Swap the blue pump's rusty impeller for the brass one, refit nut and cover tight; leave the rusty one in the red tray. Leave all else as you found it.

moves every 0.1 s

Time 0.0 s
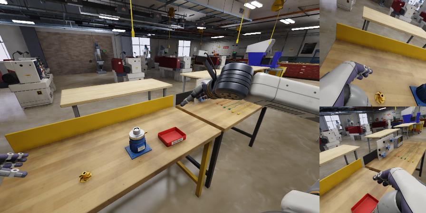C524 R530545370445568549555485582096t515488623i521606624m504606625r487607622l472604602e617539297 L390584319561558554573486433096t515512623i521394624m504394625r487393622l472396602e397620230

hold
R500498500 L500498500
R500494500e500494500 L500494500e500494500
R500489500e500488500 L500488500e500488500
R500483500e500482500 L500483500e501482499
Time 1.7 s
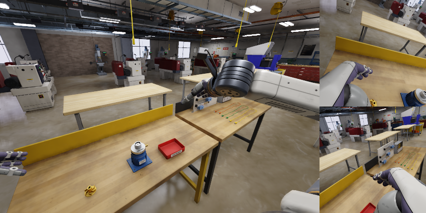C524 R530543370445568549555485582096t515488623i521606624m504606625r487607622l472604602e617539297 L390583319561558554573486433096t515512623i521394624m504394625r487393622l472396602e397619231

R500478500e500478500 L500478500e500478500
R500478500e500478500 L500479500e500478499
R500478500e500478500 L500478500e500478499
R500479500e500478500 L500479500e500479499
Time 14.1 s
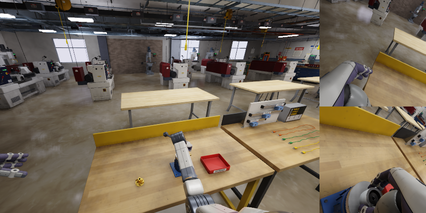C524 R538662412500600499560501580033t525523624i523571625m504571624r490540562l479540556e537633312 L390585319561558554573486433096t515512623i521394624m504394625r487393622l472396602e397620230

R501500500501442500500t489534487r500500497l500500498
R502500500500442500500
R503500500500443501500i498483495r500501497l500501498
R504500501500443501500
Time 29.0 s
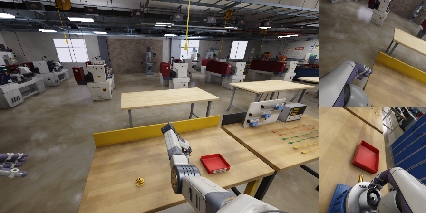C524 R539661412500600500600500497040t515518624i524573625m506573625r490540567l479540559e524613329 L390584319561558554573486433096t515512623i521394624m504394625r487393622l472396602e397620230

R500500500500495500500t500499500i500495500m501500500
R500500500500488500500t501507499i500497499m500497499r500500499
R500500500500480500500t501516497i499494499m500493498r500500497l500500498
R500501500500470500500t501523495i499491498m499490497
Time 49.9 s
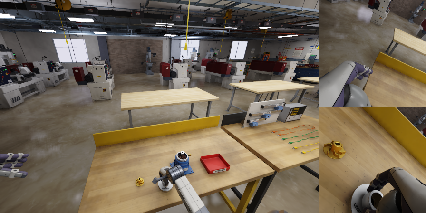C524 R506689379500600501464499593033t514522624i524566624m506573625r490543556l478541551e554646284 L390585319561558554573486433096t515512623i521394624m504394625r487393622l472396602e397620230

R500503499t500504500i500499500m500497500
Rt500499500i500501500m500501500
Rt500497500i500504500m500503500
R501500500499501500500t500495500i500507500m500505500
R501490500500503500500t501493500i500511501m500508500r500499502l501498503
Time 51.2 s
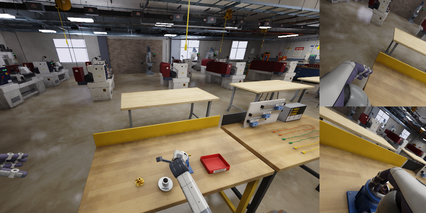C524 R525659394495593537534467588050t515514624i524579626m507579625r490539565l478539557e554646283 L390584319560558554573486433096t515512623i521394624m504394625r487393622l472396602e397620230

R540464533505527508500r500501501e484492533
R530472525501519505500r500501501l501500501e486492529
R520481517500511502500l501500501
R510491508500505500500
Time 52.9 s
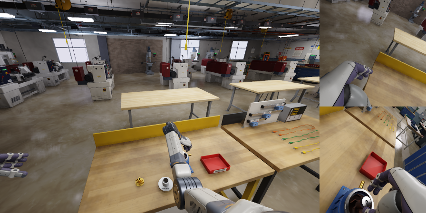C524 R539655411500600502599500517029t516525624i523568625m506569625r490540565l479539559e526622322 L390585319560559554573486433096t515512623i521394624m504394625r487393622l472396602e397620230

R500516500496529500500t500501500i500501500m500500501r500499500l500500501
R500514500499521500500t499497500r500500501l500500501
R500509500500513500500i500502500m500501500
R500504500
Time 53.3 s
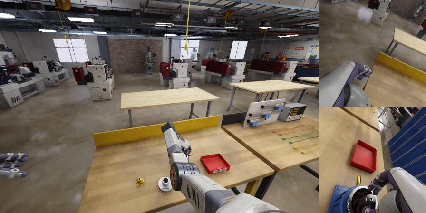C524 R539659411500600500600500490032t515524624i524570625m506570626r490540566l479539560e524611331 L390585319560558554573486433096t515512623i521394624m504394625r487393622l472396602e397620230

hold
hold
Rt500504500i500495500m500495500
hold
Rt500504500i500495500m500495500
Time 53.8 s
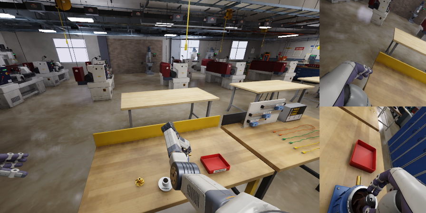C524 R539659412500600500600500490026t515526624i524567625m506566625r490540566l479539560e524611331 L390584319561558554573486433096t515512623i521394624m504394625r487393622l472396602e397620230

Rt500503500i500495500m500495500
Rt500503500i500495500m500495500
Rt500498500i500495500m500495500
Ri500494500m500500499
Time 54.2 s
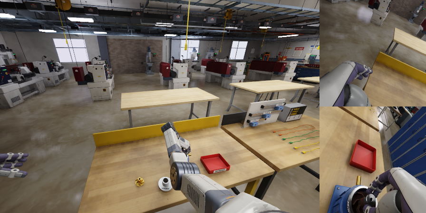C524 R539659412500600500600500490020t515527624i524562626m507562626r490540566l479539560e524611331 L390584319561558554573486433096t515512623i521394624m504394625r487393622l472396602e397620230

Rt501512497i499495498m499494497r500500499l500500499
Rt502525492i498489495m499489494r500500497l500500497
Rt503526491i498489495m499488495l501500497
Rt503522493m500489496r500500497
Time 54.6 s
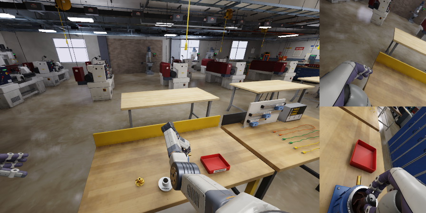C524 R539660411500600500600500490017t515529624i524560625m506561624r490540564l478539558e524611331 L390584319561558554573486433096t515512623i521394624m504394625r487393622l472396602e397620230

R500500500r500500497l501501497
R500500500500499500500
R500500500500497500500t502522493m499489495r500500497
R500500500500492500500r500500497l500500498
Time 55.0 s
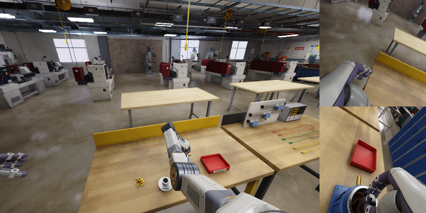C524 R539660412500600500600500492016t515529624i524560625m506561625r490540561l479540555e524611331 L390584319561558554573486433096t515512623i521394624m504394625r487393622l472396602e397620230

R500500500500485500500
R500500500500475500500r500501497l500500498
R500500500500465500500
R500500500500455500500e523537470
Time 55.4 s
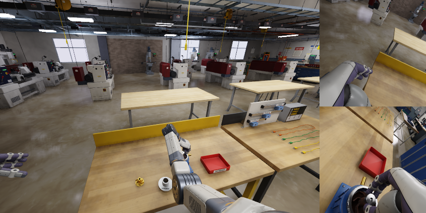C524 R539660412500600500597500523016t516529624i524560625m505560625r491541557l479540552e526621323 L390584319561558554573486433096t515512623i521394624m504394625r487393622l472396602e397620230

R500500500500447500500r499501499l500501499
R500500500500442500500t501523492i498488496m500489495
R500500500500441500500t502526490i497487495m500487494r499501499
R501500500500441500500t502529488i497485494m500486493r500502499l500501499
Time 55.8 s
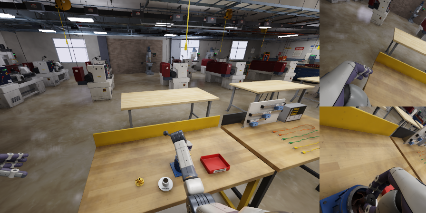C524 R538660412500600499554500584016t516530624i524560625m506560625r490542556l478541551e540633312 L390585319561558554573486433096t515512623i521394624m504394625r487393622l472396602e397620230

R501500500500440500500t502531488i497484494m500485493
R501500500500440501500
R501500500500440501500
R501501500500440501500
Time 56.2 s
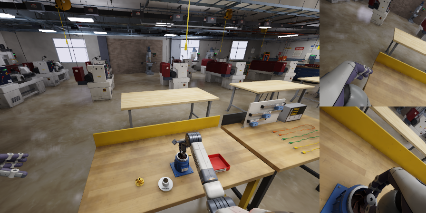C524 R538660412501600500475500597015t516530624i525560625m507561625r490543556l478542551e558633311 L390585319561558554573486433096t515512623i521394624m504394625r487393622l472396602e397620230

R501501500500440501500
R501500500499441501500
R501500500499441501500
R501500500499449501500
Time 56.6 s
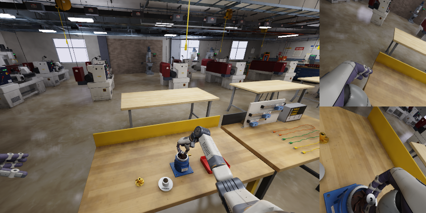C524 R538660412501600501412501548015t516530624i525560625m507561625r490543556l478542551e567620323 L390585319560558554573486433096t515512623i521394624m504394625r487393622l472396602e397620230

R501500500499463501500
R501500500499479501500
R501500500500491500500
hold
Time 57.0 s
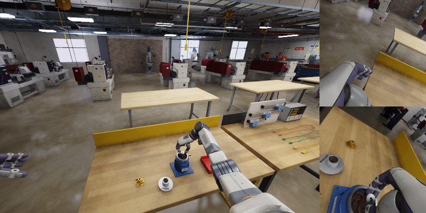C524 R539660412500600500401500513015t516530624i525560625m507561625r490543556l478542551e564610331 L390585319561558554573486433096t515512623i521394624m504394625r487393622l472396602e398620230

hold
R501500500499502500500t501524491i497488495m498488494
R501500500499505500500t500508498i499496499m499496499
R501500500500512500500t500499500i500501500m500501500
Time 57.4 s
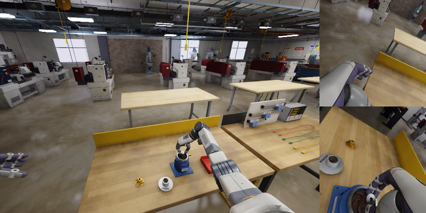C524 R539659411500600500401500516016t515530624i525561625m506561625r490543556l478542551e564611331 L390585319561558554573486433096t515512623i521394624m504394625r487393622l472396602e398620230

R501500501500519500500t500497500i500503500m501503500
R501501500500530500500t500495500i500505500m501504500e507528475
R501501500500541500500t500494500i499508500m500506500r500498504l500498504
R500501499500550500500t500497500l500499503
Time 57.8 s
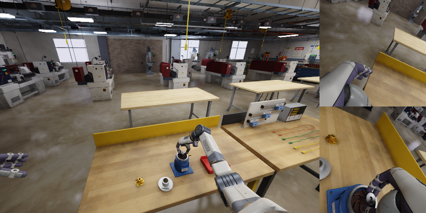C524 R539660411500600500415501552026t515525624i525566626m507566625r490543556l478541551e567621322 L390585319561558554573486433096t515512623i521394624m504394625r487393622l472396602e397620230

R499499500500556500500i499503500r500498507l501498506e492532467
R498500500500559500500t500501500r500500504
R499500500501559500500i500499500r500500504l500500503
R499500500500560500500i500499500r500500502l500500502
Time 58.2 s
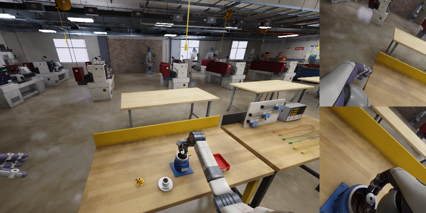C524 R539660412500600500466500594030t515524624i524570626m507569625r490541563l479539557e561632311 L390585319561558554573486433096t515512623i521394624m504394625r487393622l472396602e397620230

R499500501500560500500r500500502l500500502
R498500501500560499500r500500502l501499502
R498501500499560499500
R498500500499560499500r500499501
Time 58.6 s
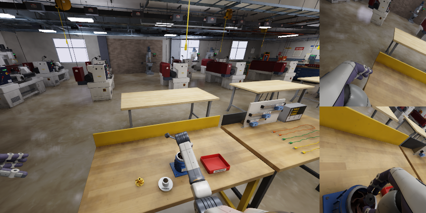C524 R539660412499600500555500584030t515524624i524569626m507569625r490541565l479539559e543633312 L390585319560559554573486433096t515512623i521394624m504394625r487393622l472396602e397620230

R499500501499560499500
R499500501499560499500
R499499500499557499500
R498499499499544499500
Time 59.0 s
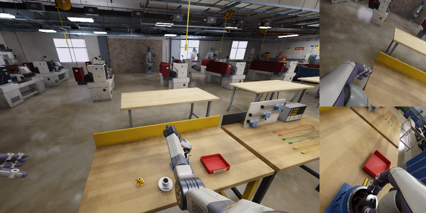C524 R539660412499600501598501518030t515524624i524569626m507569625r490540566l479539559e527620324 L390585319560558554573486433096t515512623i521394624m504394625r487393622l472396602e397620230

R499498500499530499500
R499499499499515500500
hold
hold
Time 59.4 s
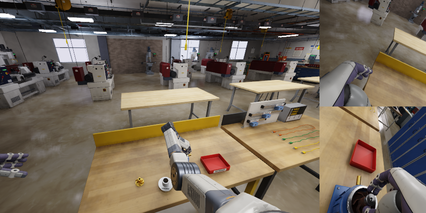C524 R539660411500600500600500490030t515524624i524569626m507569625r490540566l479539559e524611331 L390585319560558554573486433096t515512623i521394624m504394625r487393622l472396602e397620230

R500500501
hold
hold
Rt500504500i500494500m500495500
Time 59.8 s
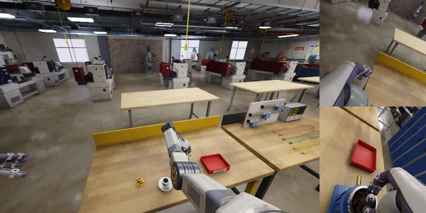C524 R539660412500600500600500491030t515524624i524569626m507569625r490540566l479539559e524611331 L390585319561558554573486433096t515512623i521394624m504394625r487393622l472396602e397620230

hold
R500500499500499500500t500504500i500494500m500494500
R500500500500498500500t500504500i500494500m500494500
R500500500500496500500t500499500i500494500m500494500
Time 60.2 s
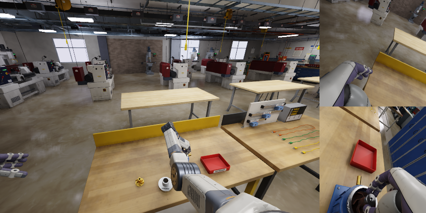C524 R539660412500600500600500492020t515528624i524562626m507563626r490540566l479539559e524611331 L390585319561558554573486433096t515512623i521394624m504394625r487393622l472396602e397620230

R500500500500494500500t500501500i500498500m499499500
R499501500500487500500t500508498i499497498m499497498r500500499l500500499
R499501500500479500500t501516496i498495498m499495497r500500497l500500497
R499500500500467500500t501518495i498492497m500493496l501500497
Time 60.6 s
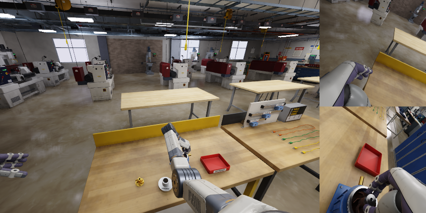C524 R539660412500600500600500504018t516528624i524561626m506562626r490540565l479539559e525617327 L390585319561558554573486433096t515512623i521394624m504394625r487393622l472396602e397620230

R500500500500458500500r500500497
R501500500500450500500i499490496m500491496r500500497l501501497
R501500500500445500500t500516495i499490497m500491497e537531470
R501500500500442500500r500500497
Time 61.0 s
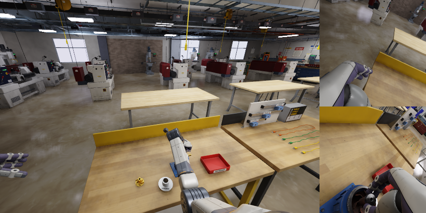C524 R539660412500600499574500567017t516529624i524560625m506561625r490540561l479540555e535631315 L390585319561558554573486433096t515512623i521394624m504394625r487393622l472396602e397620230

R501500500500441500500r500500497l500500498
R501500500500442500500
R501500500500443501500
R501500500500442501500r500501498l500501499
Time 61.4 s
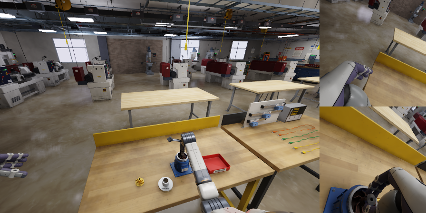C524 R538660412501600499502501600017t516529624i525560626m506562625r491540558l479540553e553634310 L390585319561558554573486433096t515512623i521394624m504394625r487393622l472396602e397620230

R501500500500442501500
R501500500500441501500
R502500500499441501500r499501499l500501499
R502500501499442501500
